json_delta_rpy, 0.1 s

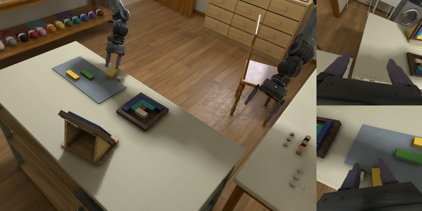R 158 -352 92, 65 3 -76, 9 -100 3, 47. L 387 403 251, 68 -36 -64, -36 -92 13, 94. Base. Camera 1255 179 939, -72 -16 -68, -30 95 10

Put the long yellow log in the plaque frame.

{"right": {"position": {"x": -0.5, "y": -3.3, "z": -6.0}, "rotation": {"roll": 0.2, "pitch": 0.1, "yaw": -0.5}}}
